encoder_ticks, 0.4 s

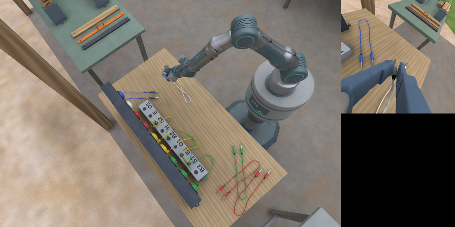R joints 41 42 105 -102 23 -61, 488 -520 162, 19 -66 -72, -92 -38 11, 11. Torso joints 232. Base. Camera 836 157 1382, -15 -33 -93, -78 61 -9
2512,2524,3238,887,2308,1357,11,232,0,0,2048

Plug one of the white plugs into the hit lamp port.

2527,2451,3272,1016,2114,1110,0,232,0,0,2048
